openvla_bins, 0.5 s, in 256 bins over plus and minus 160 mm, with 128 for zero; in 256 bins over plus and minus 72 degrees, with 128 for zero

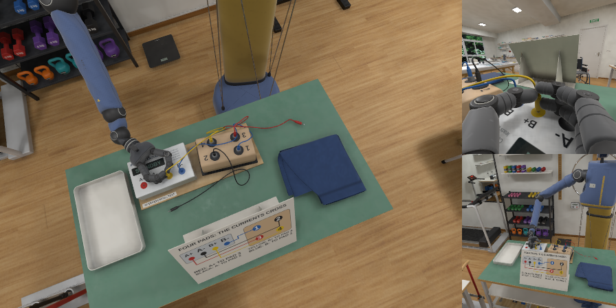R -253 80 955, 78 59 -20, -62 77 -13, 0, tips 0 -14 159, 15 3 160, -15 12 161. Base. Camera 1047, -3 -30 -95

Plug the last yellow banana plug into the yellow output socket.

128 131 137 128 128 128 0 128 131 126 128 126 126 128 125 126 128 128 128
